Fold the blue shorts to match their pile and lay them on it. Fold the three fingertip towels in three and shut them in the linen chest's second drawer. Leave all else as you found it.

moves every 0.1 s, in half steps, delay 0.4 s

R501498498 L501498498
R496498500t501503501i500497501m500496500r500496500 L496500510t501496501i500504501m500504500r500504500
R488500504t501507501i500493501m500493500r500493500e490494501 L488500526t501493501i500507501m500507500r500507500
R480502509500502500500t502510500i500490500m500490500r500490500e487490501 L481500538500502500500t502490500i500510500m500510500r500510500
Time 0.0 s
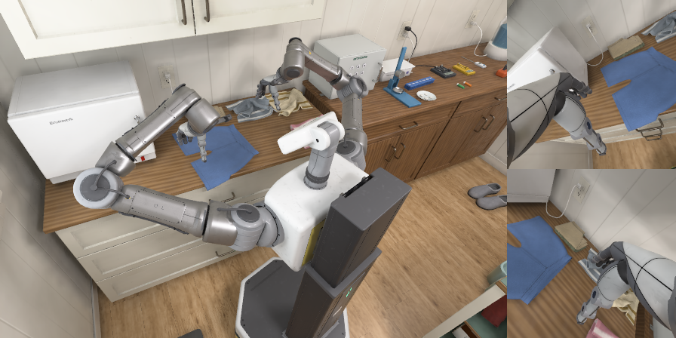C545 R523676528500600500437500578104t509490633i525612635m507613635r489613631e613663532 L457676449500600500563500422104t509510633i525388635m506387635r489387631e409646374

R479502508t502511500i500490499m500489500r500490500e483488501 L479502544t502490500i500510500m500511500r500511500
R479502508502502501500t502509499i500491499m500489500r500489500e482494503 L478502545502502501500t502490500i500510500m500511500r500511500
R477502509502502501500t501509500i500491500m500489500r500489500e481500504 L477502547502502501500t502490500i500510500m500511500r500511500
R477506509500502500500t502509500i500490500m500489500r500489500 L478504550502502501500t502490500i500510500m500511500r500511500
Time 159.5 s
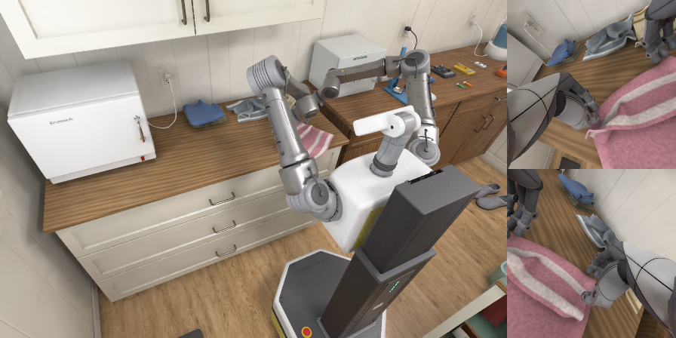C545 R568720557500600500417500555040t514523634i525578636m507579636r489579631e666632526 L544720521505600497583495445004t517459634i525439636m506440635r489439632e516611460

R499516494e485506505 L502516497
R499508497i500501500e489504502 L500510496
Li501497501m500500501
hold
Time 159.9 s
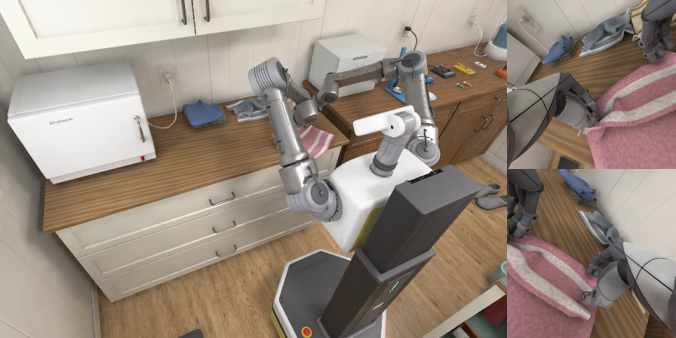C545 R568726556499600500417499555040t514523634i525578636m507579636r489579631e664634528 L545726520505600497583495445003t517459634i524442635m506440635r489439632e519614463

Ri500502500 L499508497i501496501
Lt499505500i501491501m500495501r500496500
L503508495t498509500i501486501m501490501r500493500
Ri500502500 L504508493t498514500i501481501m501485501r500491499
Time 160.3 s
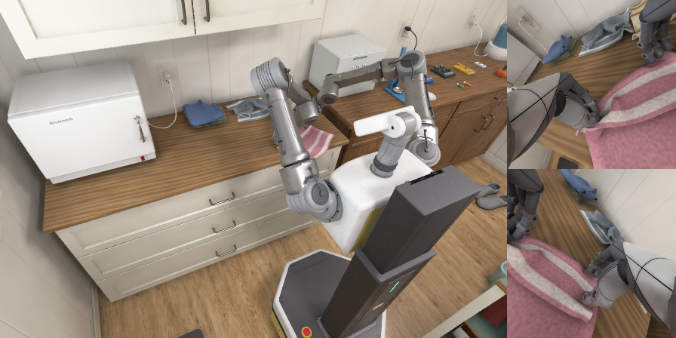C545 R567726556499600500417499555040t514523634i525578635m507579635r489579631e663633527 L545726520504600498583495445002t517459634i524442635m506440635r489439632e519614463

L504506493t497519500i501477500m501481501r500491500
Rm499500500 L503506495t496522499i501474500m500478501r500490500
L503506495t496522499i500473500m500476501r500488500
L503506495t497521498i500474499m499476500r500487500
L502506494t497519498i500476499m499478500r500485499
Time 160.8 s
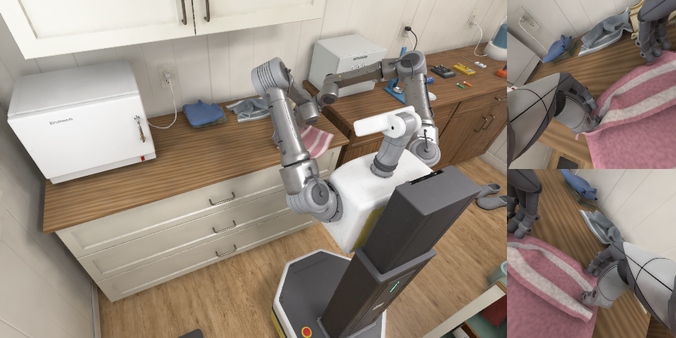C545 R568726556499600500417499555040t514523634i525579635m507579635r489579631e663634527 L546726519504600498583495445022t515469633i525431633m507431634r489430631e520614464

L502506494t497517498i500478498m499479499r500484499
Ri501500500 L502506494t499507500i500493501m500491501r500490500
L503506495t500490502i500510502m500505502r500502500
Rm501500500 L503506495t501479503i500519503m500513503r500509501
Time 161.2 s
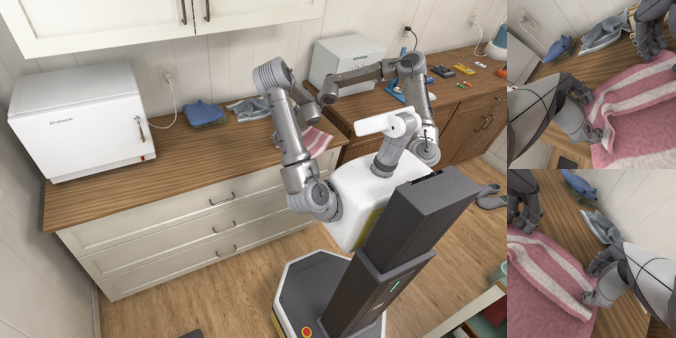C545 R568726556500600500416499555040t514523634i525579635m506579635r489579631e663634527 L547726519504600498583495445067t512491632i524408633m507409633r489416631e521614464

L504506493t500497502i501507502m500503502r500501500
L505506492t500502501i500503501m500503502r500499500
L507508493t500502500m500503501r500497500
Ri499500500 L507508493t500493499i500506500m500504500r500503500
